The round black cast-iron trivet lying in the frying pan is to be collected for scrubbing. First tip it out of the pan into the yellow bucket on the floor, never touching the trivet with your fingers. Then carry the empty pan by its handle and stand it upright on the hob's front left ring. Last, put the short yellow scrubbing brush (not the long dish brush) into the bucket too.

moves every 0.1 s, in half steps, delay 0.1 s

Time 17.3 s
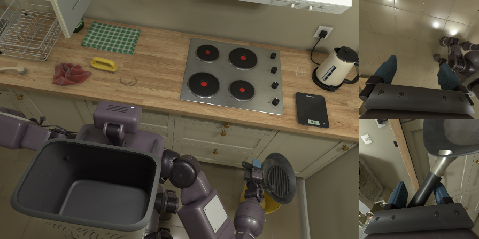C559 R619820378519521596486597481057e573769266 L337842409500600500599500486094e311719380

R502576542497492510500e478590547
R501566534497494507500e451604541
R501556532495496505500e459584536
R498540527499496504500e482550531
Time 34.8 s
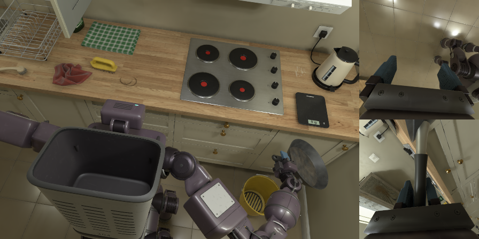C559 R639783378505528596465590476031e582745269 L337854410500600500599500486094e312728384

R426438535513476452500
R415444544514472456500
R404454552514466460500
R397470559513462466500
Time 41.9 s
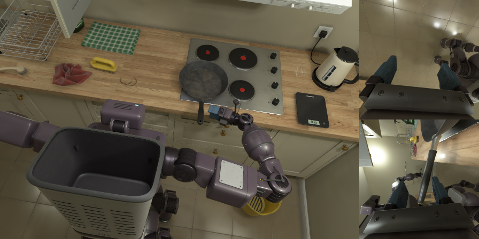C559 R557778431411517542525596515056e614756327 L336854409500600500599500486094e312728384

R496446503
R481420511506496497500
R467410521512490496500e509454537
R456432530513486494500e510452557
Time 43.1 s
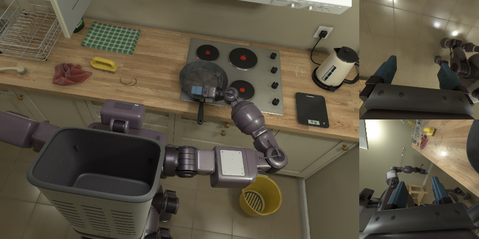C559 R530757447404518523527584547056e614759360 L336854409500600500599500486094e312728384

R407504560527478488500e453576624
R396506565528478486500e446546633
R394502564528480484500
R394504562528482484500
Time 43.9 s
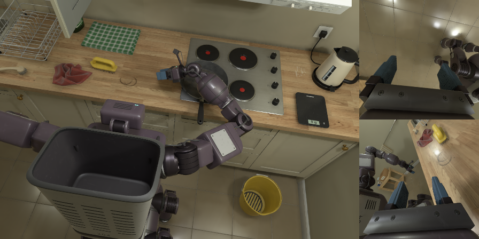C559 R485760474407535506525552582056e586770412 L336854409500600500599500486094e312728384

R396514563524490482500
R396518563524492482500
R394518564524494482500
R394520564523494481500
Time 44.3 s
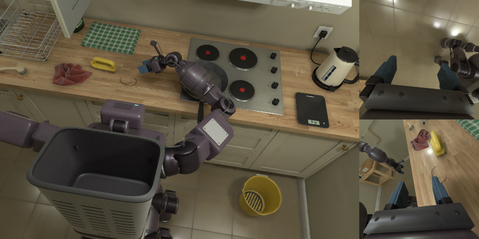C559 R462763488412546506524533591056e566765430 L336854409500600500599500486094e312728384

R394522564524494481500
R396524565524496482500
R396524565522496483500
R402522560520496483500
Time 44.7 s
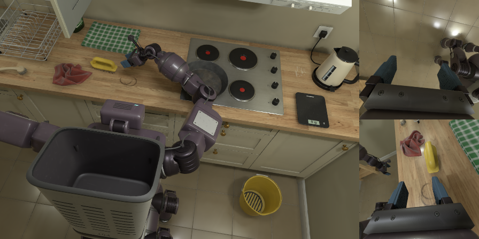C559 R439768501419557511523514596056e541759441 L336854409500600500599500486094e312728384

R409522555520498485500
R433518544516500488500
R458512530511500492500
R482506519
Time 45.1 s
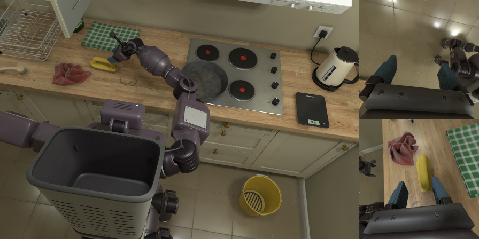C559 R423771510424563516521501598056e521753444 L336854409500600500599500486094e312728384

R495504507
hold
R502502500500500500500
hold
R498504502
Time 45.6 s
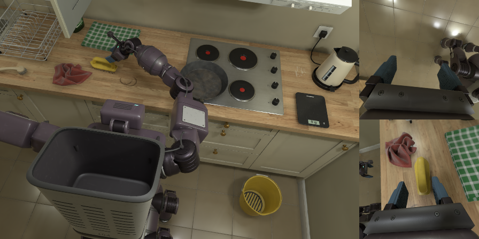C559 R422771511424563517521500598056e519753444 L336854409500600500599500486094e312728384

R486518504500502500500
R471534506500504500500
R465548509500504500500
R467552509
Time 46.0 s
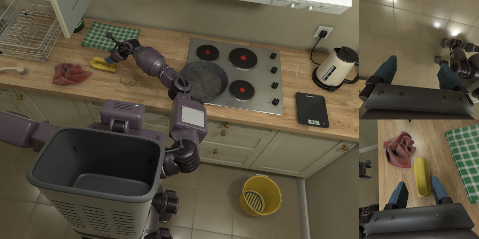C559 R418777512424563518523500597056e513756443 L336854409500600500599500486094e312728384

R475550506500502500500
R480546505
R486542504
R488536504
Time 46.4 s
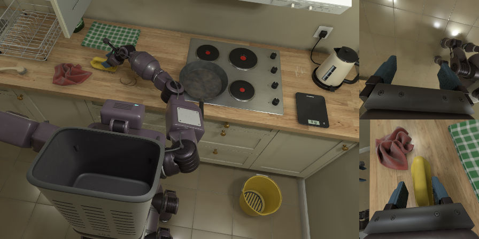C559 R413787513425563518524500597056e506760441 L336854409500600500599500486094e312728384

R492520503
hold
hold
R502500500500500500460
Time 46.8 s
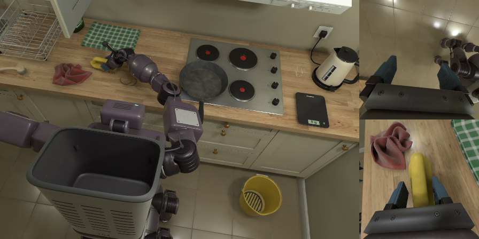C559 R411791513425563519524500597056e504761440 L336854409500600500599500486094e312728384

R500502500500500500460
R500500500500500500460
hold
R500500500500500500460
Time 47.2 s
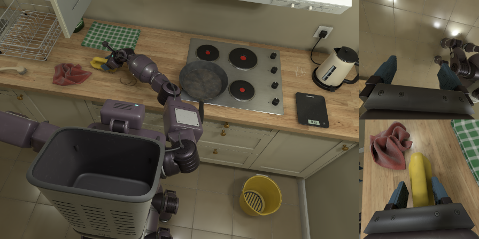C559 R411791513425563519524500597040e504761440 L336854409500600500599500486094e312728384

R500500500500500500467
hold
hold
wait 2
R504484499
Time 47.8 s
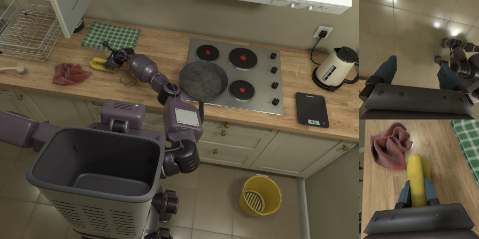C559 R411791513425563519524500597026e504761440 L336854409500600500599500486094e312728384

R508464499
R514444498
R515440494
R514448496
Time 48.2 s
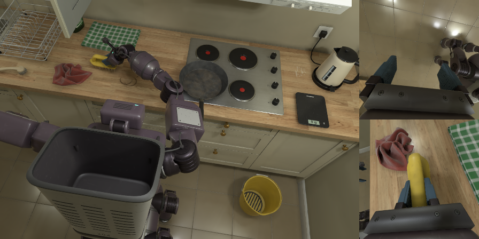C559 R414781513425563519524500597026e510756442 L336854409500600500599500486094e312728384

R508464499
R504482499
hold
R500498500
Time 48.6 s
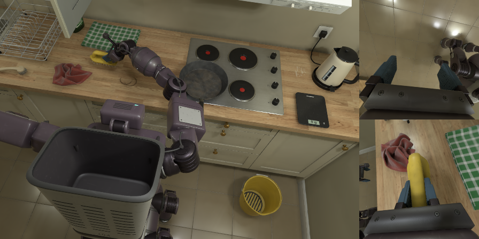C559 R415776513425563519524500597026e511754443 L336854409500600500599500486094e312728384

hold
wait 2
R518494481496500499500
R537488462492498497500
R564480440487496496500
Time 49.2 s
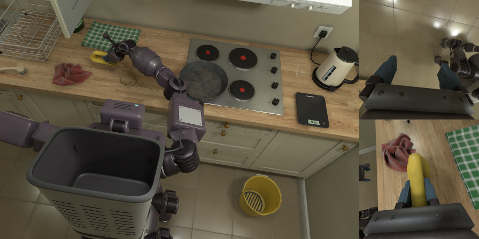C559 R417775510425564517524502597026e518754443 L336854410500600500599500486094e312728384

R580476420483494496500
R594470408479494495500
R599468401477494495500
R601466399477492495500
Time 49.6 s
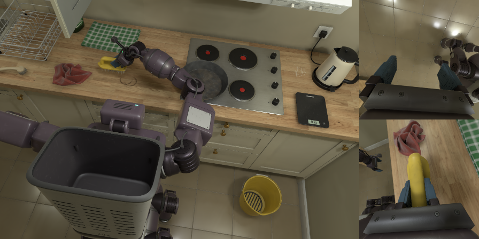C559 R435769493427568507521513597026e542753441 L336854409500600500599500486094e312728384

R601468399477492493500
R601466401477492493500
R601468399477492495500
R601466399477492495500
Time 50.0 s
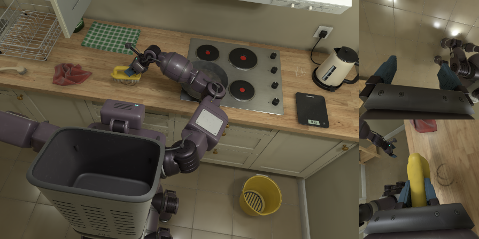C559 R456762472430571492517527595026e565751434 L336854409500600500599500486094e312728384

R601468399477494493500
R603468401477494493500
R605472400477492495500
R605476402477492493500
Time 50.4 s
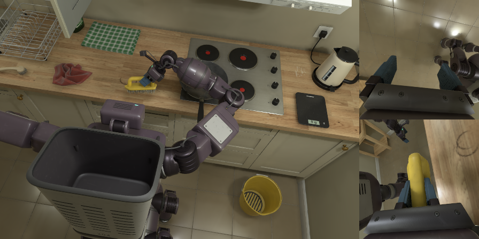C559 R478756451434571478515541590026e584748420 L336854409500600500599500486094e312728384

R607482402479494493500
R610488404479494491500
R612494405480494491500
R612500409480496491500
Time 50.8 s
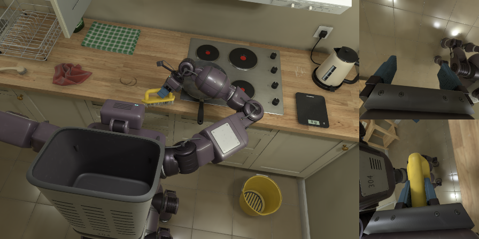C559 R501752430439571465514553583026e602744400 L336854409500600500599500486094e312728384

R614506409482496488500e566450365
R617514413484494486500e554432357
R617522417484496486500
R616530421486496484500
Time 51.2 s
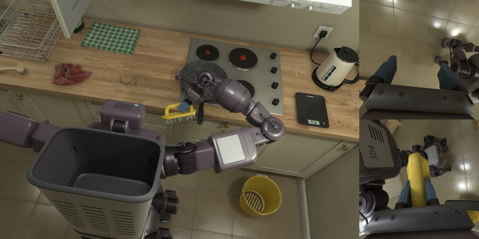C559 R525755411446571455517561577026e614730369 L336854409500600500599500486094e312728384

R615536425488496484500
R614546431489496481500
R616554435491496479500
R619562439495496478500e459406435
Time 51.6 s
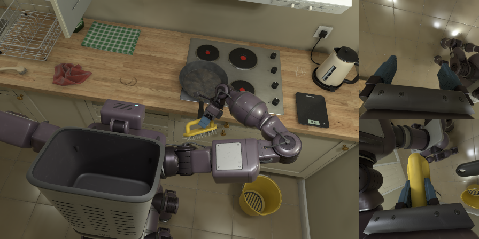C559 R549764396456573448523565572026e609705345 L336854409500600500599500486094e312728384

R619566443497496478500e464430457
R618570449501496478500e472452474
R617576453503494477500
R617580457505494477500
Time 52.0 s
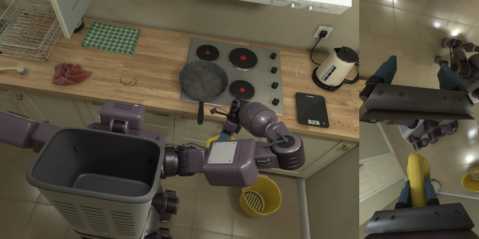C559 R574778385469578446531562572026e603694339 L336854409500600500599500486094e311728384

R616582461507494477500
R617586467511492476500
R615590474513490476500
R612592478515490478500
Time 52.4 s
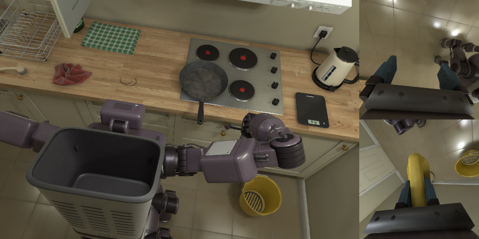C559 R598797378485585450537551577026e604696340 L336854409500600500599500486094e311728384

R611594482517490477500
R609598487521490475500
R608600491523488475500
R606600493523486477500
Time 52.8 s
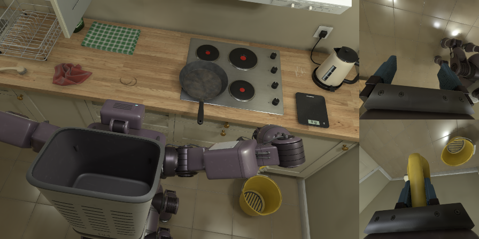C559 R621817374503592462539534586026e609705343 L336854409500600500599500486094e311728384

R606600495525486476500
R607602497525488476500
R605602497525488476500
R600604496523488477500
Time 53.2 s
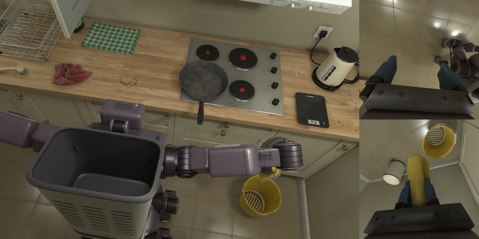C559 R644839374521596480534512593026e615722345 L336854409500600500599500486094e311728384

R592608497521488479500
R570608496518490483500
R548604497512492488500e503606508
R526582498507496491500
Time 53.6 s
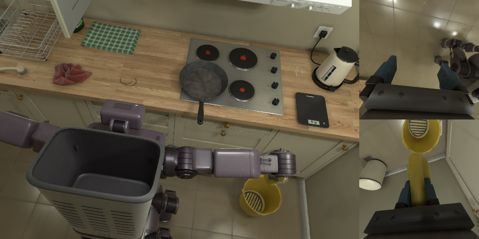C559 R661862373534594495528494596026e617745345 L337854409500600500599500486094e312728384

R510558501
R504530499
hold
hold
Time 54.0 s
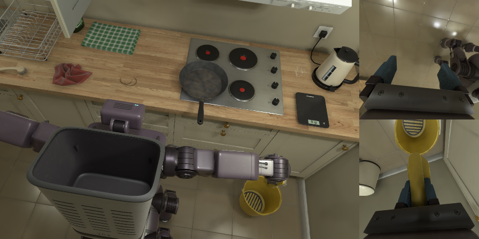C559 R664872373537593498527492596026e616753346 L336854409500600500599500486094e312728384

hold
R500502498 L500504500
R499512496498500500500e500510502 L500512498498500500500e501508510
R499526494e503522508 L499524496e505516522
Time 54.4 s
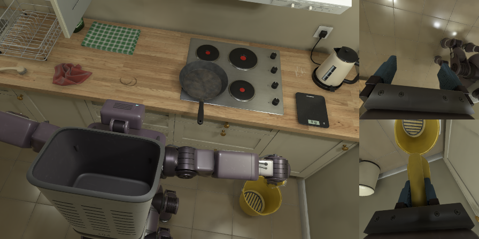C559 R664873373537593497527492596026e616754346 L336855409500600500599500486094e312729385

R499540494498500500500e504532514 L499538496498500500500e509524535
R499548496498500500500e505538518 L499546496498500500500e510532541
R499552496498500500500e505544518 L498552500498500500500e508542541
R499546496e505540520 L499548496e508538545
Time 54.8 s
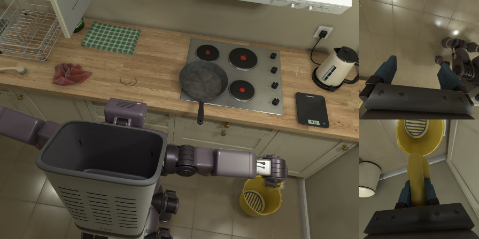C559 R663884371537593495527495596026e617763350 L336865408499600497599500486094e313737393

R502538498e505530520 L500540500e510528545
R502534500500500500500e505528520 L500536502e510526543
R499536496498500500500e505530520 L499536496e510530545
R500534500e505528520 L500536500e513528547
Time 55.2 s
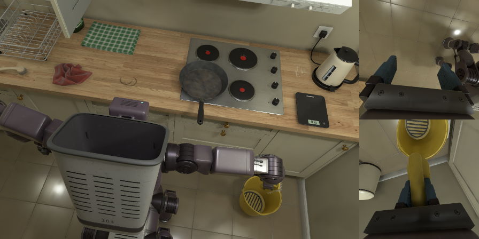C559 R663892370536593494527495596026e618770354 L336874408499600497599500486094e315744402

R500532502e505526522 L498534502e515528548
R500536498e505530520 L500536500e513534551
R500538500e505534518 L500538502e513536551
R500540502e505534518 L500540502e513540551
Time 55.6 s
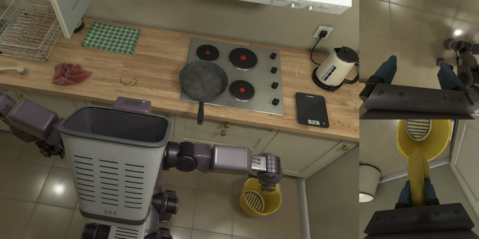C559 R663900370537593494527495596026e619776358 L336882408499600497599500486094e318751413

R501536504502500500500e505532518 L500538502e515540552
R501538504e504536514 L503540504502500500500e515542550
R501538506502500500500e503536510 L503540506e513544547
R501538506502500500500e501538506 L501538506502500498500e512544543
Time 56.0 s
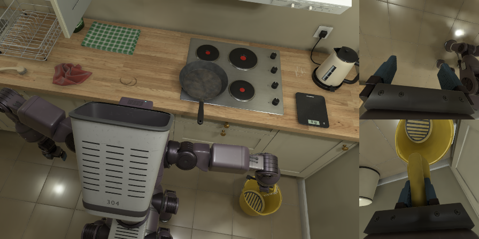C559 R663909371537593495527495596026e620784361 L336890408499600497599500486094e321760424

R501534508504500499500e500534502 L501534506504500499500e511540537
R501526508e500528498 L501528504504500499500e511534533
R501514506e501516492 L501518506e510522525
R501506504502500500500e501506490 L499506506502500500500e506508511
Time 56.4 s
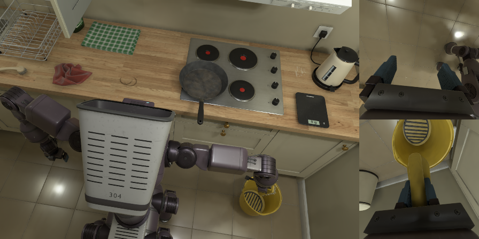C559 R664915373537593497527493596026e620790361 L336896409500600499599500486094e323767431

Le502500500
R500500498 L500500498
hold
R500500500
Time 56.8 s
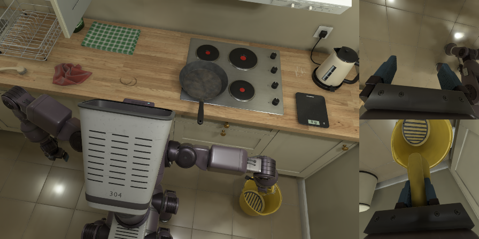C559 R664915373537593498527492596026e620790360 L336896410500600500599500486094e324767431

R500510500500500498500
R498532502500502498500
R496558503499504496500
R495578507499506494500
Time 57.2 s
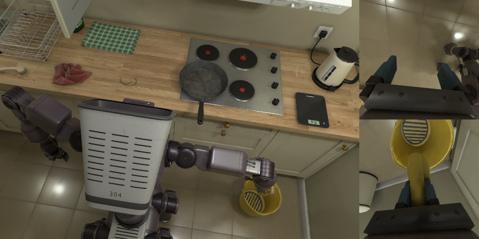C559 R663921374538592497528492596026e619798358 L336896410500600500599500486094e324767431

R493586507499508494500
R493588507499506496500
R497586505500504498500
R498584502
